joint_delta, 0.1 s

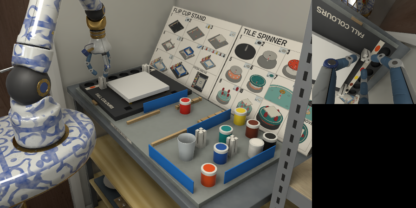R joints -31 28 13 105 -7 47 -43, 402 302 112, 0 2 -100, 0 100 2, 40, tips 0 -28 146, 24 14 146, -24 14 146. Torso joints 572. Base. Camera -85 -847 644, 47 73 -49, 83 -56 -3

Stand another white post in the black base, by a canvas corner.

R546455501529519517465501t500500500i500500500m500500500 B500500500
